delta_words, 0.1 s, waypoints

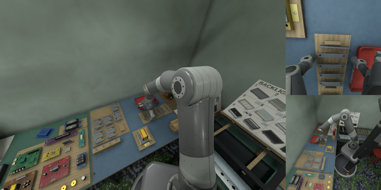R 43 692 511, -1 100 2, -42 -3 91, 103, tips 0 -65 176, 30 122 159, 0 62 178, -30 122 159. Base. Camera 735, 0 68 73, 100 0 0

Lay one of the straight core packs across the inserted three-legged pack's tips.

R down 15 near 1 tipaway 0 open 1t500500500i500503497m500500500r500503497 B500500500
